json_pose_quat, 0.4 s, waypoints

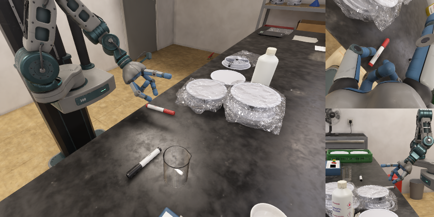R 440 157 63, 70 11 -71, 21 -98 5, 33, tips 0 -26 157, 126 0 136, 0 26 158, 23 0 98. Camera 879 -315 465, -50 63 -59, 78 62 -1
{"arm": {"position": [0.440, 0.157, 0.063], "rotation": [0.017, -0.918, -0.108, -0.382], "gripper": 0.033, "thumb": [0.000, -0.026, 0.157], "index": [0.126, 0.000, 0.136], "middle": [0.000, 0.026, 0.158], "ring": [0.023, 0.000, 0.098]}}

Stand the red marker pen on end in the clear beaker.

{"arm": {"position": [0.443, 0.148, 0.018], "rotation": [0.014, -0.919, -0.100, -0.382], "gripper": 0.034}}
